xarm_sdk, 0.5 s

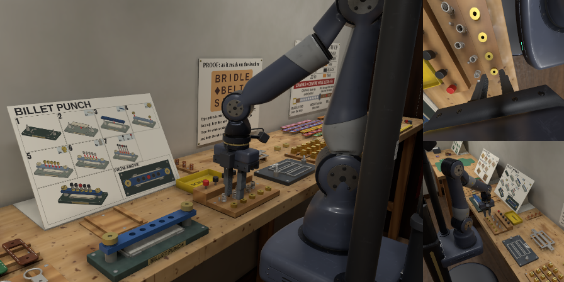R 282 112 56, 0 0 -100, -100 -1 0, 27. Base. Camera -239 779 413, 65 -72 -26, -74 -68 3
arm.set_servo_cartesian([282.2, 111.8, 55.7, 180.0, -0.2, -89.6])
arm.set_gripper_position(211)
base.move(0.0, 0.0, 0.0)

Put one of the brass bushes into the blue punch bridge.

arm.set_servo_cartesian([280.5, 111.8, 35.0, 180.0, 0.2, -89.6])
base.move(0.0, -0.1, 0.0)
